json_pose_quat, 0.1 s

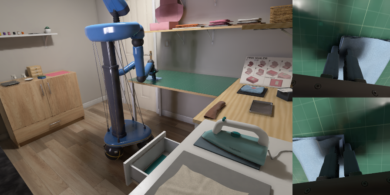R 443 -112 816, 26 0 -96, -96 0 -26, 15. L 439 97 816, 27 0 -96, 96 0 27, 15. Base. Camera -1195 -1413 1380, 70 62 -36, 65 -76 -6
{"right": {"position": [0.443, -0.112, 0.816], "rotation": [0.094, -0.702, 0.699, -0.094], "gripper": 0.015}, "left": {"position": [0.439, 0.097, 0.816], "rotation": [0.097, 0.702, 0.699, 0.097], "gripper": 0.015}, "base": [0.000, 0.000, 0.000]}

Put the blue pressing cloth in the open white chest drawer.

{"right": {"position": [0.448, -0.113, 0.814], "rotation": [0.096, -0.702, 0.699, -0.096], "gripper": 0.014}, "left": {"position": [0.443, 0.097, 0.814], "rotation": [0.099, 0.701, 0.699, 0.099], "gripper": 0.014}}
